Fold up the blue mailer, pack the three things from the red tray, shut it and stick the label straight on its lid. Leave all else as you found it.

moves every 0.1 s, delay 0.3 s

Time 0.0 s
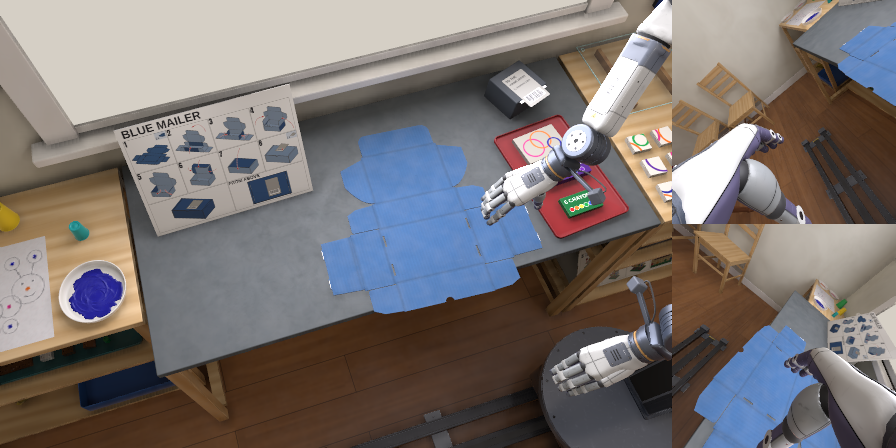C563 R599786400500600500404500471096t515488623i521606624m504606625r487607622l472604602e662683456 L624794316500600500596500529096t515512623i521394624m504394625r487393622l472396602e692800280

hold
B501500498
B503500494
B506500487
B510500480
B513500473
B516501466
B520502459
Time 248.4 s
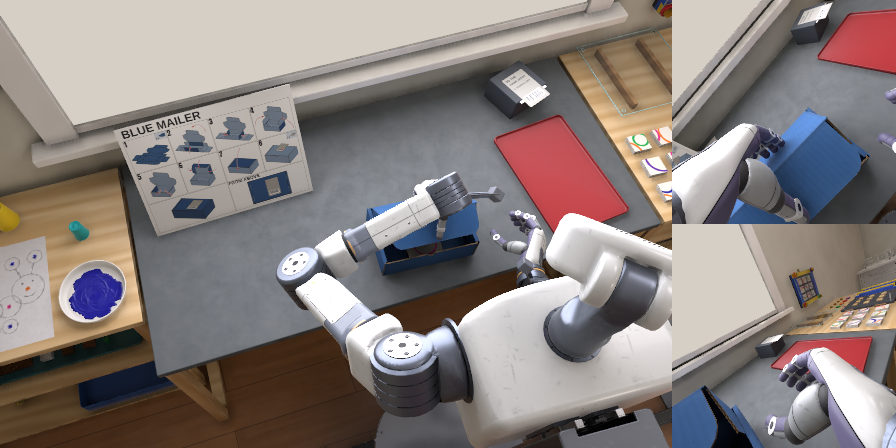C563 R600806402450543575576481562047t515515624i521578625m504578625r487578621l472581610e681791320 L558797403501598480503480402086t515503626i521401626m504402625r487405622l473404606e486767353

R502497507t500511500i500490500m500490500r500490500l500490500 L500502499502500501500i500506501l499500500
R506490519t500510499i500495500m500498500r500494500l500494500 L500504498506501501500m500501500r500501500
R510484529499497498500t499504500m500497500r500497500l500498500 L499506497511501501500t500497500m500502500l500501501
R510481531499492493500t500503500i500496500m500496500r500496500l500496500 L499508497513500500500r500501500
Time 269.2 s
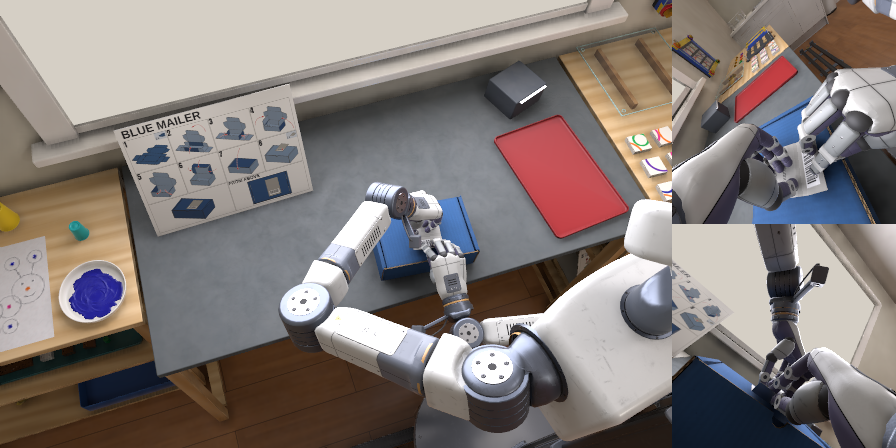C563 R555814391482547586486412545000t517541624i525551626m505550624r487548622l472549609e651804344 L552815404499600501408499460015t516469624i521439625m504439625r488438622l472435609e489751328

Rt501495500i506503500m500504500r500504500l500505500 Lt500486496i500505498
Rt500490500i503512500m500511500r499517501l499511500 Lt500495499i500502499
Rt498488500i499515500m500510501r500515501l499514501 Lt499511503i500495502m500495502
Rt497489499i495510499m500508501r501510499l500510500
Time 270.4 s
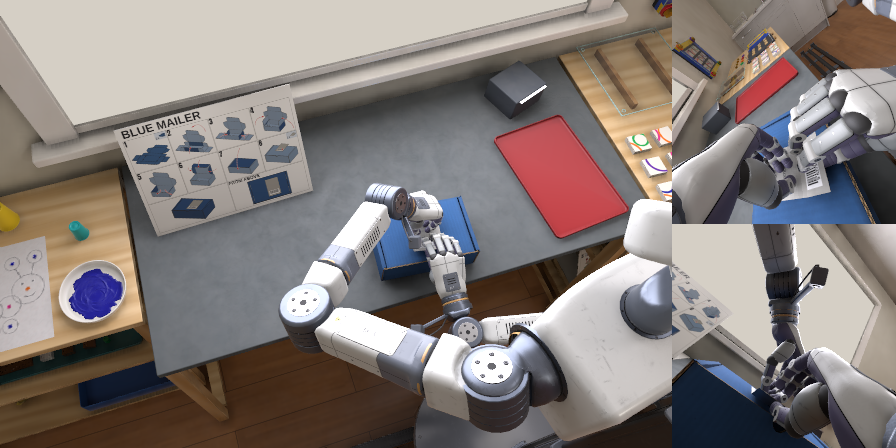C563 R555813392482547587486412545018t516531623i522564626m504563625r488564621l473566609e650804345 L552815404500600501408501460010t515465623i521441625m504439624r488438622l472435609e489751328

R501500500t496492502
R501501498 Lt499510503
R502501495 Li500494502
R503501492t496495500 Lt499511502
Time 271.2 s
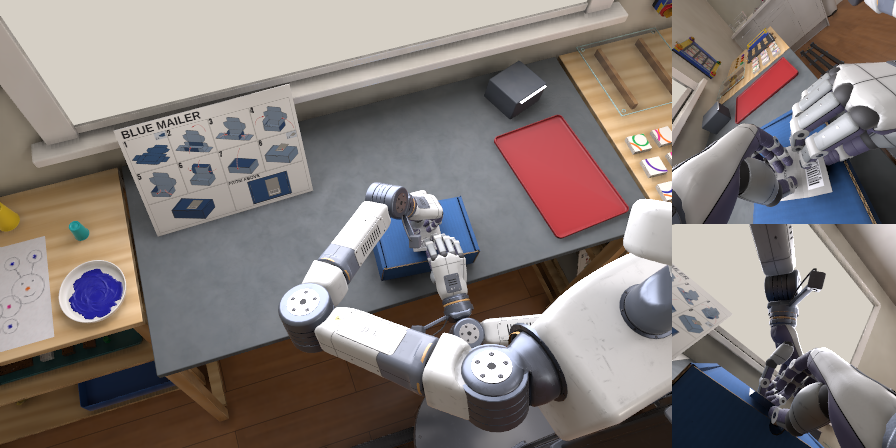C563 R555812390482547587486412545022t513526625i521564625m504563625r488564621l473567609e651804343 L552815404500600501408500460013t515466625i522437626m504439626r488438622l472435609e488751328

R502501486t502504500
R502501488t503506500
Lt499505500i500497500m500496501
R499501500 Lt500504500
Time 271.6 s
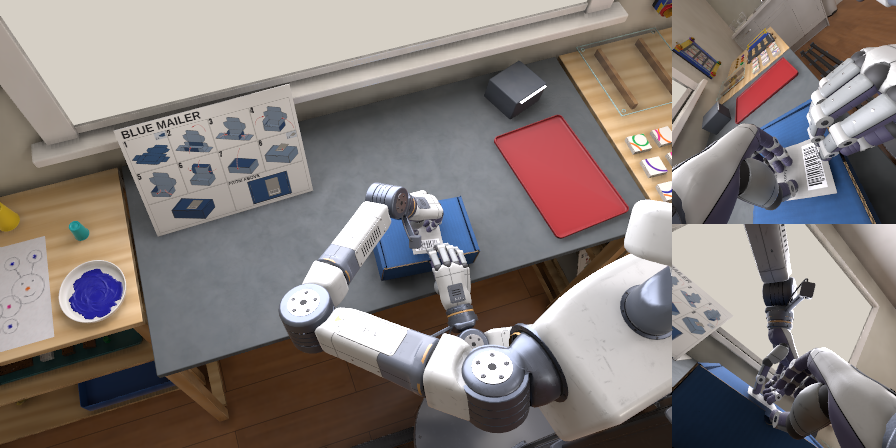C563 R557812384482547586486412545025t512523625i521564625m504563625r488564621l473567609e652804340 L552815404500600501408501460018t515471625i521437626m504438626r488438622l472435609e489751328

Lt500503500
Lt500502501
Lt500501501i500498501
Lt500500501i500499501
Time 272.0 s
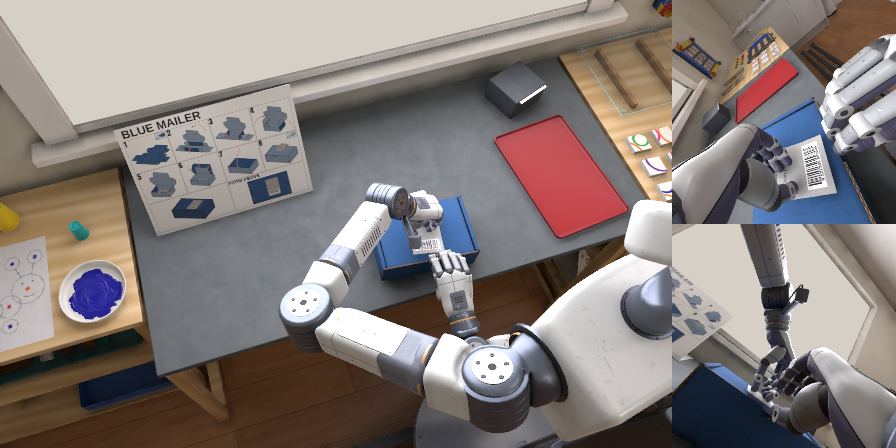C563 R558812380482547586486412545019t515529625i521564625m504563625r488564621l473567609e653804338 L552815404500600501408501460020t514472624i521437626m504438625r488438622l472435609e489751328

R499501502
R499502503e500501505 Lt501499500
Li501500500m500498501
R499501503 Lt501498500
Lt501497500i500501500m500499501
hold
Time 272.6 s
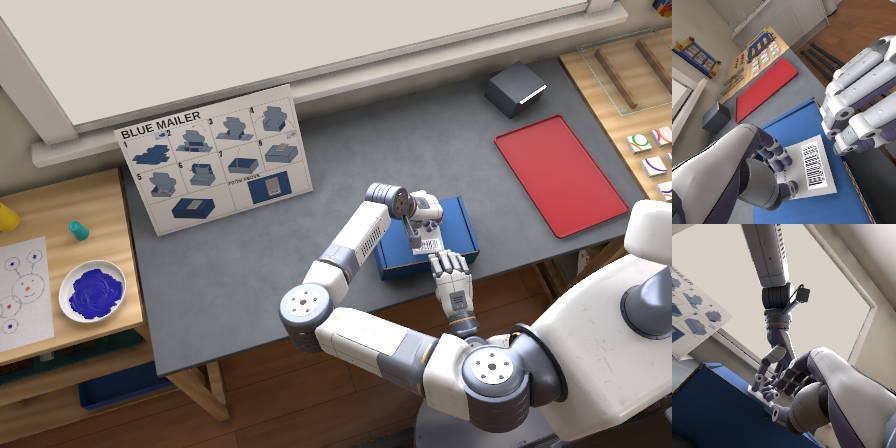C563 R557812380482547586486412545019t515529625i521564625m504563625r488564621l473567609e652804339 L552815404500600501408500460020t514471625i521436626m504437626r488438622l472435609e488751328

R501499501 L498511498t500500499i500498499m500495500r500496500l500497500
R511493502 L497505499
R524486505 L497499501i500498499
R537480512498499499500 L497494507t501501500i500499500m500496501
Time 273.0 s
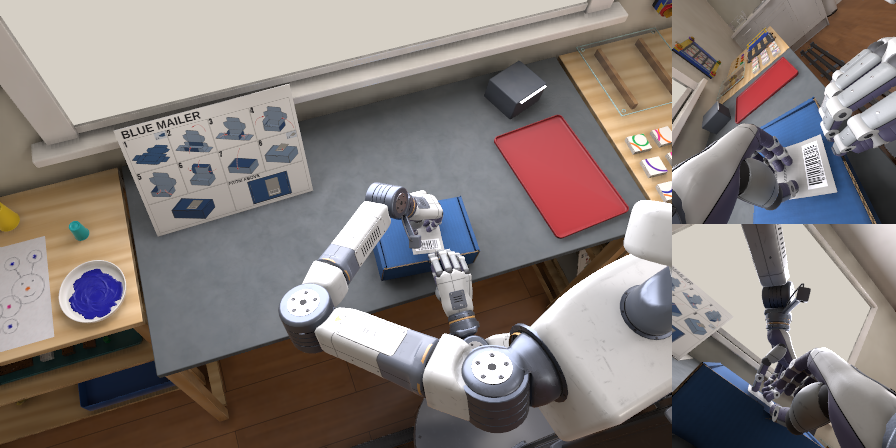C563 R557812381482547586486412545019t515529625i521564625m504563625r488564621l473567609e652804339 L552815404500600501408500460020t515471625i521436626m504437626r488438622l472435609e488751328

R543479520496498499500e548497513 L497491514
R543484532493497499500e548494520 L496495519t500501500i500501500m500501500
R538491542490497498500e544492524 L496502520i500501500m500503499
R535495547489497497500e541489525 L497509514
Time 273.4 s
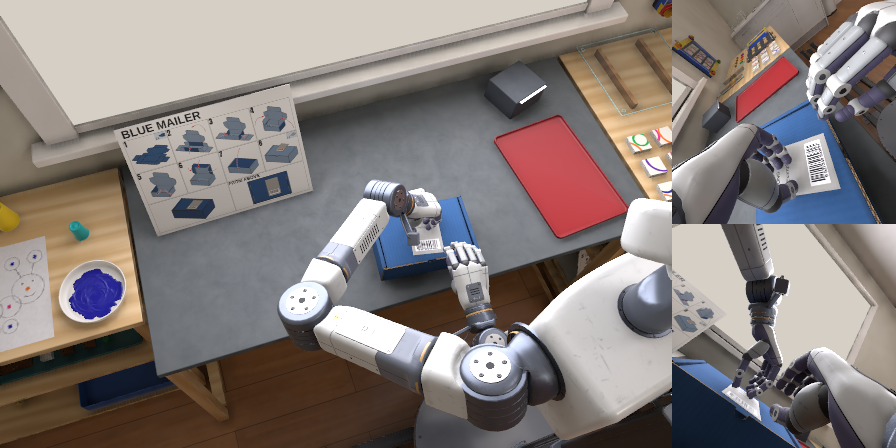C563 R568806384481549585485413547019t515529625i521564625m504563625r488564621l473567609e662804340 L551814406500600500408500460023t515471624i521434625m504432626r488434622l473433609e488751329

R535495548489497497500e540486527 L498511506
R535495547489496498500e540483529 L499509501m500501500
R536494547488496498500e540479532 Lt500499500m500499500
R535495548488496498500e539475534 L500501498t500493499i499503500m500501500
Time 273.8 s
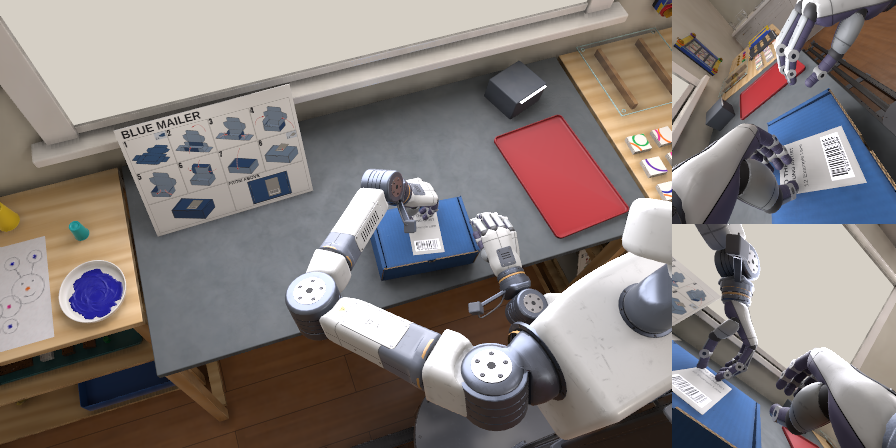C563 R584802400479561577480421557019t515529625i521564625m504563625r488564621l473567609e680801349 L550815412500600500408500460022t515472624i521435625m504434625r488434622l473433609e491751333

R533496547489497497500e537470535 L500496494499500500500t501487497i499506499m500502500
R528496539491498498500e530471530 L503491480t501484495i500508498m500504499
R522496528493498498500e523475523 L507489466t499505501i500497500m500499500
R513498514496499499500 L509497456m500498501
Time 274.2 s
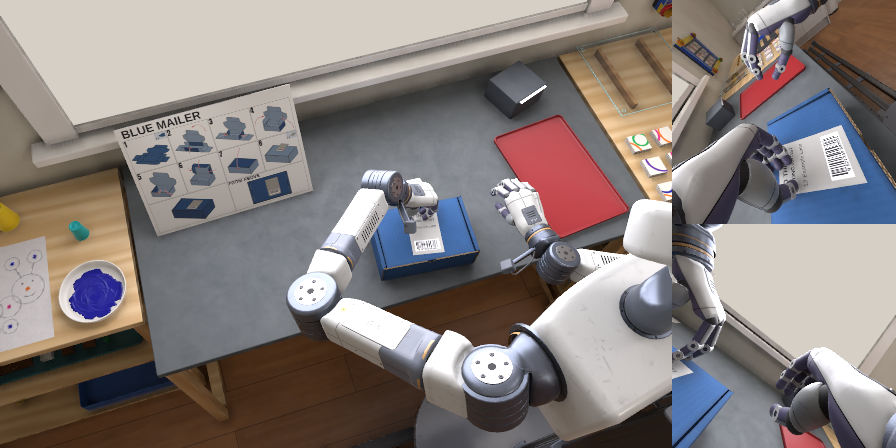C563 R598801419477573564474432568019t515529625i521564625m504563625r488564621l473567609e697793362 L550815412500600500408500460018t515469624i521436625m504435625r488434622l473433609e492752334

R504499505 L508505458e486498473
L505512472t500505501
L502513488
L501511498
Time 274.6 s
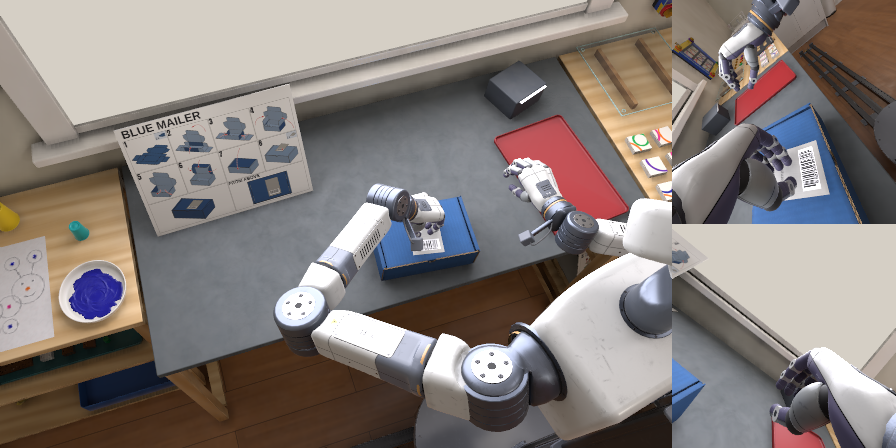C563 R606799429477578558471438573019t515529625i521564625m504563625r488564621l473567609e707783371 L553812399500600500408500460018t515469624i521436625m504435625r488434622l473433609e487750326

hold
L500506500
hold
R500501501499500500500 Li501500501
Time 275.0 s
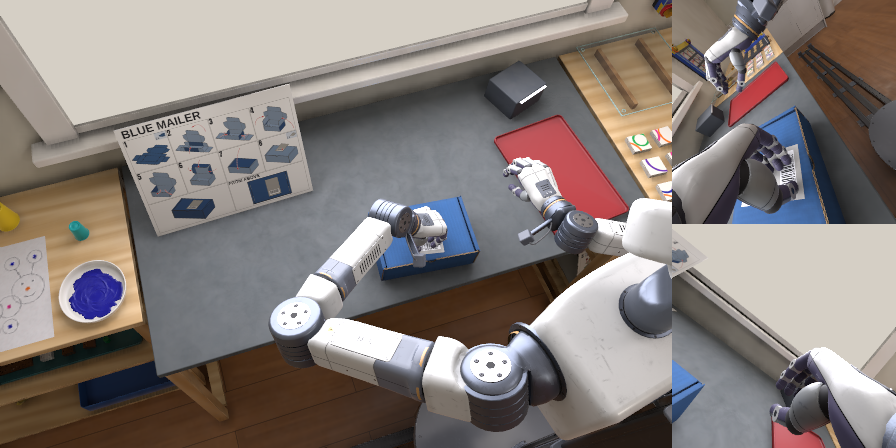C563 R605799429477578558471438573019t515529625i521564625m504563625r488564621l473567609e707783372 L554815394500600500408500460022t515472624i521435625m504436625r488434622l473433609e485750321

Lm500498501
R500500501
hold
Lt500498500i500498500
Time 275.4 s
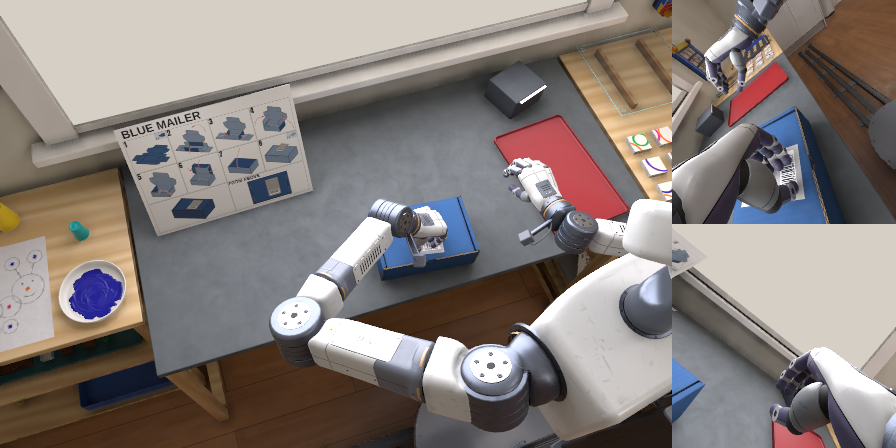C563 R606800429477579557471438573019t515529625i521564625m504563625r488564621l473567609e707783371 L554815394500600500408500460022t515472624i521435625m504436625r488434622l473433609e485750321

Lm499497501
R500500499
Lt500498500
Li500499501
Lt501498500m500498501
hold
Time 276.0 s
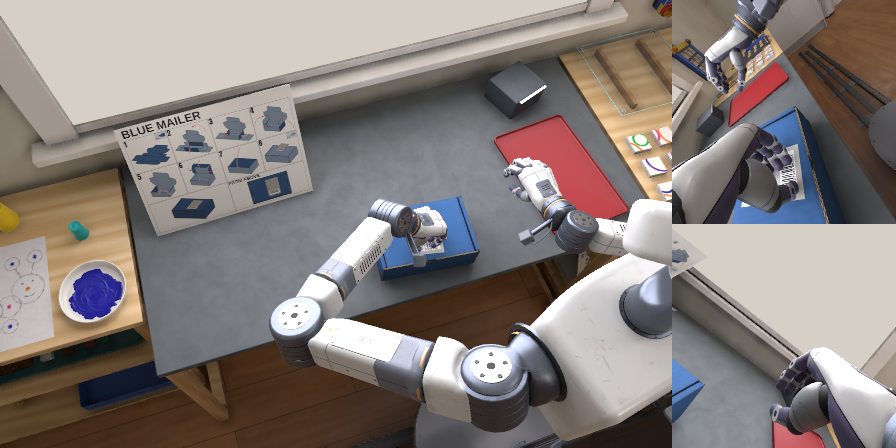C563 R606799428477579557471438573019t515529625i521564625m504563625r488564621l473567609e707783372 L554815394500600500408500460022t515472624i521435625m504435625r488434622l473433609e485750321

hold
Rt500489499i500512500m500512500r500511500l500512500 L499496501t501510500i500485500m501486501r500489500l500488500
Rt500479499i500522500m500522500r500522500l499519501 L496486502500499500500t501522500i500475500m501479501r500484500l499480500
Rt500480500l500517501 L481476505501497499500i500476499m501477500l500482500
L464473505501494498500t500512499i500490499m500489499r500489500
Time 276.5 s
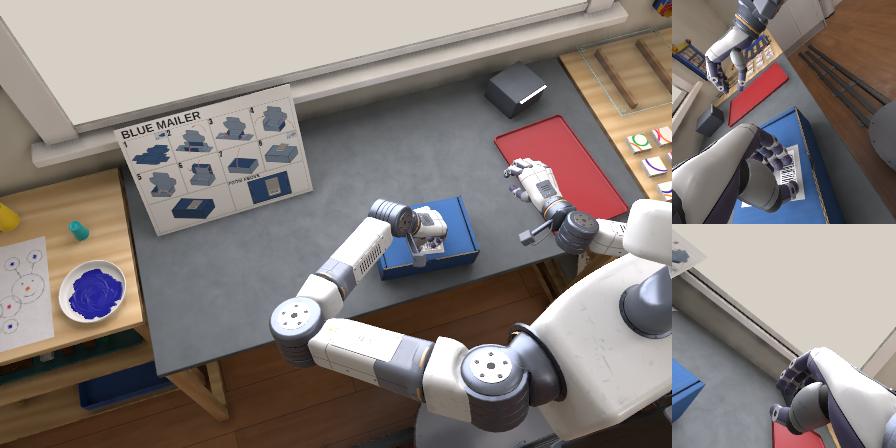C563 R606799428477579557471439573020t515529625i521564625m504564625r488564621l473567609e707783371 L554815394500600500408500460022t515472625i521435626m504434625r488434622l473432609e485750321

Rl501504499 L449475505501491498500i500500499m500498499
Rl500502499 L444480505501490498500i500504500r500496500e487485474
L443483504501490498500m500502500e489486475
L443483505501490498500e491487477
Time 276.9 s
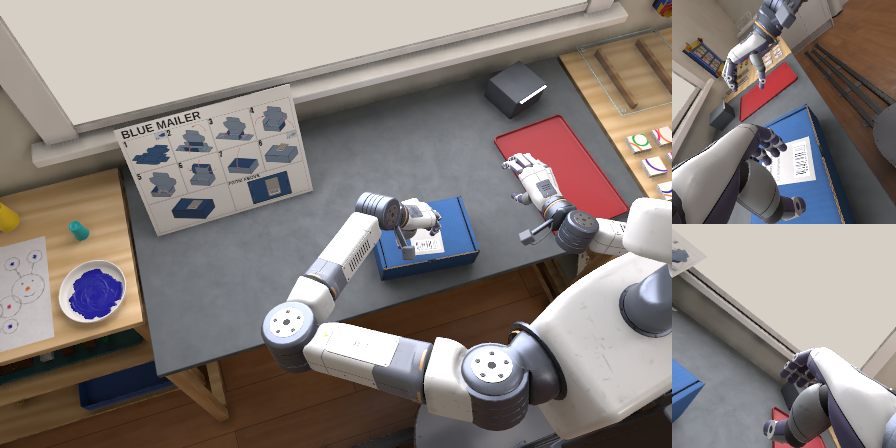C563 R606799428477579557471439573062t515508625i521585625m504585625r488585621l473586610e707783371 L544806395502600501411502455066t516492624i521411625m504412626r488417622l472412609e482747318

L443482505502490498500
L445483504502490498500
L453486503501491498500
L464490503501493498500
